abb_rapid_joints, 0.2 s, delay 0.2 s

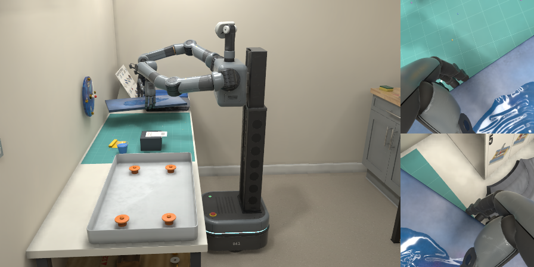R joints 99 75 -112 73 -63 72 -95, 610 -311 162, -10 59 -80, 21 -77 -60, 96, tips 16 -12 122, 29 106 123, 6 108 124, -18 107 121. L joints 80 13 -53 61 -113 101 -14, 564 -141 160, 23 -56 -79, 22 -77 60, 96, tips 17 13 122, 29 -106 123, 6 -108 124, -18 -107 121. Torso joints 603. Base. Camera 351 2170 764, -6 -94 -34, -100 6 0
T_ROB_R: MoveAbsJ [99.5,75.5,-112.1,72.6,-63.3,72.1,-94.9], vmax, fine, tool0;
T_ROB_R: g_MoveTo 96.0;
T_ROB_R: Set_thumb [16.5,-12.4,121.9];
T_ROB_R: Set_index [29.1,106.0,123.4];
T_ROB_R: Set_middle [5.6,107.6,124.4];
T_ROB_R: Set_ring [-18.0,106.9,120.9];
T_ROB_L: MoveAbsJ [80.0,13.0,-52.7,61.0,-113.0,101.1,-14.1], vmax, fine, tool0;
T_ROB_L: g_MoveTo 96.0;
T_ROB_L: Set_thumb [17.3,13.3,121.7];
T_ROB_L: Set_index [29.1,-105.8,123.0];
T_ROB_L: Set_middle [5.6,-107.7,124.3];
T_ROB_L: Set_ring [-18.0,-107.0,121.1];
Set_torso [603.0];
Set_base [0.0,0.0,0.0];

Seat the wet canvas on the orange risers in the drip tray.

T_ROB_R: MoveAbsJ [97.3,73.3,-110.6,68.9,-59.5,72.9,-102.7], vmax, fine, tool0;
T_ROB_R: g_MoveTo 88.1;
T_ROB_R: Set_thumb [16.6,-12.5,121.9];
T_ROB_R: Set_index [27.1,90.3,127.4];
T_ROB_R: Set_middle [5.6,83.4,126.2];
T_ROB_R: Set_ring [-16.9,96.5,123.0];
T_ROB_L: MoveAbsJ [82.2,10.7,-55.3,59.3,-110.2,96.9,-6.4], vmax, fine, tool0;
T_ROB_L: g_MoveTo 88.5;
T_ROB_L: Set_thumb [16.9,12.8,122.2];
T_ROB_L: Set_index [28.0,-90.2,126.5];
T_ROB_L: Set_middle [5.6,-86.4,126.4];
T_ROB_L: Set_ring [-17.0,-95.0,123.2];
Set_base [0.1,0.0,0.0];
